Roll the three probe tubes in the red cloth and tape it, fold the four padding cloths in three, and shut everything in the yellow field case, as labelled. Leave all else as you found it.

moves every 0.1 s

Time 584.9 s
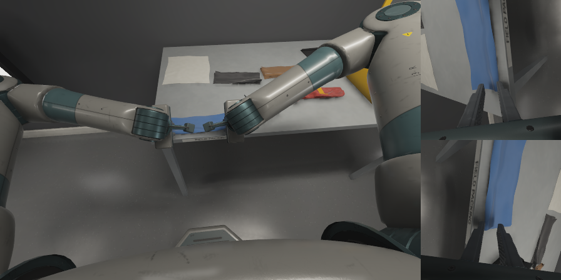C555 R516627357494580559492441580026e593538341 L461627352494580559508560420026e382562319 E494554

R500476496487500499500 L500477496487500499500
R500475497488500499503 L500476498487500499503
R499477499490500499500 L501478499489500499500
R500483499492500499500 L501482499492500499500e497483499
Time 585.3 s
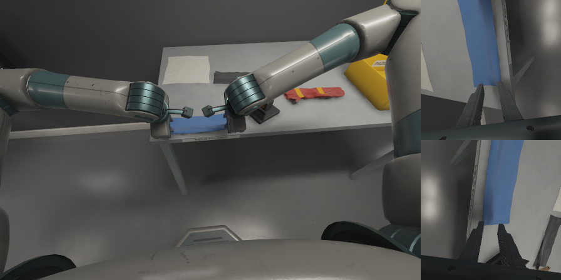C555 R516620356495588547491452588029e596529338 L461620351495588547508547412029e380555319 E494554

R499489500 Le500488500
R500494499
hold
R500498499
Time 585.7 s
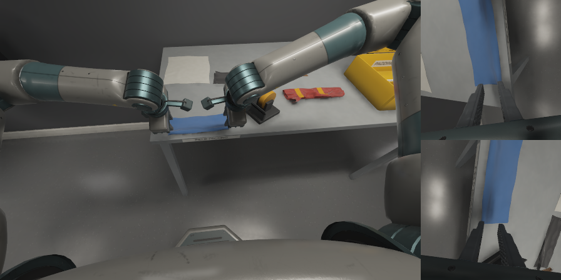C555 R516618356496590543491456590029e597527338 L461618351496590544509544410029e380552319 E494554

L500498499
hold
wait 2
R499498504499500500500e500497500 L500498505499500500500
R499497511497500500507e500496499 L499497512497500500507
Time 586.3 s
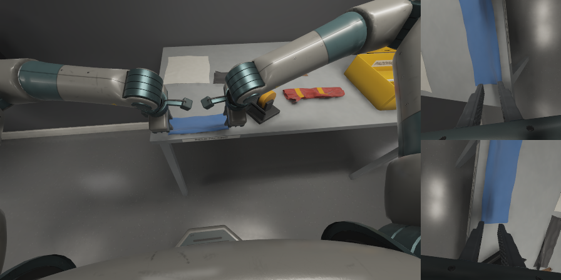C555 R516617356496590543491456590029e597527338 L461617351496590544509544410029e380551319 E494554

R497495525494500500500e499495499 L497496525494500499500
R496495537491501499506e498496500 L496495537491500499506
R493495551488501499500e492499503 L495495550488500498500
R492497559485500499505 L494496560486501498505
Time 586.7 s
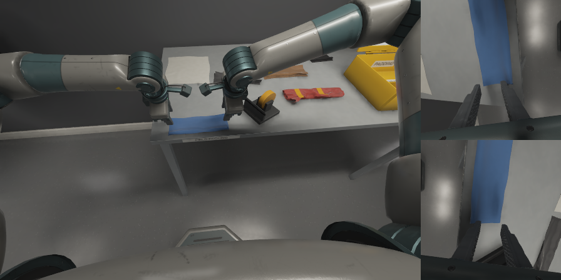C555 R515617366497593536491464593042e596525338 L460617361496593536509536407042e380550319 E494554

R491498565484500499500 L493499566484501498500
R491501567484500499505 L492501568484501498505
R491504566485500499500 L492504567484500498500
R492506565485500499504 L492505566485500498504
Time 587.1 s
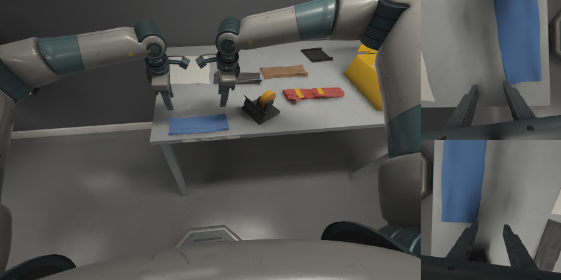C555 R512617387499598518491482598052e588529341 L458617382498598518509518402052e388550324 E494554

R493508561486500499500 L492508561487500499500
R493509556488500499500 L492509555488500499500
R495508543491500499500 L494509543491500499500
R496507530494500499500 L495507530494500499500
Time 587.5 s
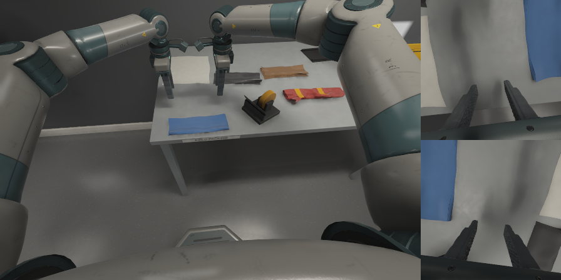C555 R510619403499600504491496599056e572538345 L456619398500600504509504400056e403551330 E494554

R498504516 L497504517497500500500
hold
hold
hold
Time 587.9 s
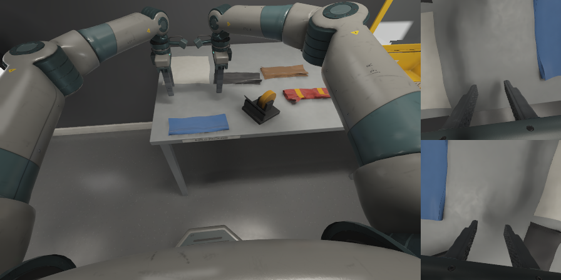C555 R509621409500600500491500600056e567540346 L456621404500600500509500400056e409552332 E494554

R500499499500500500500 L500499499
R500499499
hold
hold
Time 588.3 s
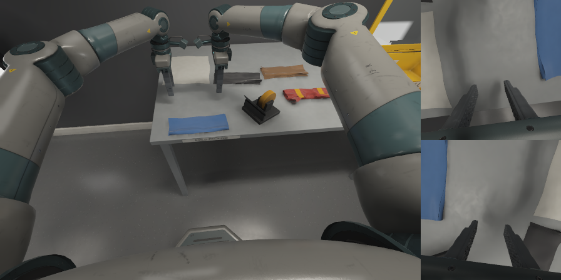C555 R509621409500600500491500600056e566540346 L455621404500600500509500400056e409552332 E494554

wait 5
B501500500
B506501500
B514503500
L499500500 B523504500
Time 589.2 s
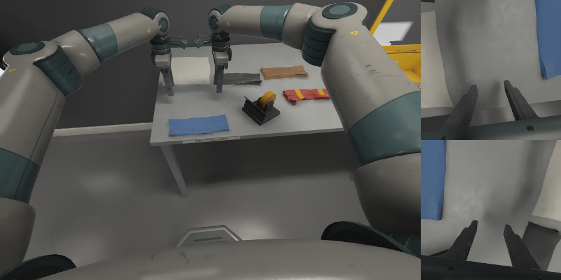C555 R509620410500600500491500600056e566541348 L455620405500600500509500400056e409552333 E494554

B531505500
B537507500
B542508500
B546508500
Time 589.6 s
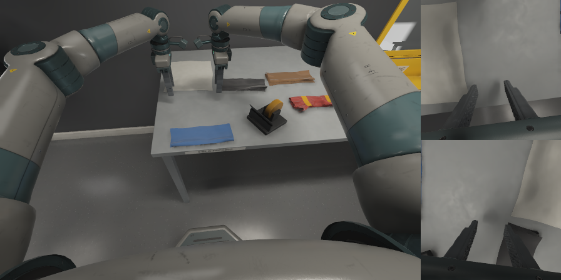C555 R509621409500600500491500600056e566541347 L455621405500600500509500400056e409552332 E494554

B548509500
B549509500
B549509499
B548508500
